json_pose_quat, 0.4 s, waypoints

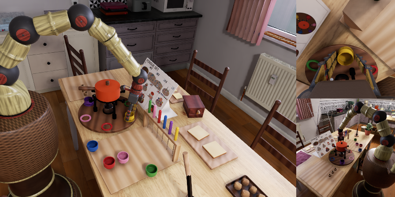R 542 -298 58, -8 16 -98, -90 -43 0, 67. Base. Camera -231 -1028 927, 65 50 -57, 65 -75 7
{"arm": {"position": [0.542, -0.298, 0.058], "rotation": [0.046, -0.841, 0.534, 0.075], "gripper": 0.067}, "base": [0.000, 0.000, 0.000]}

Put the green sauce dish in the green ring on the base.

{"arm": {"position": [0.535, -0.319, 0.126], "rotation": [0.045, -0.841, 0.534, 0.073]}}
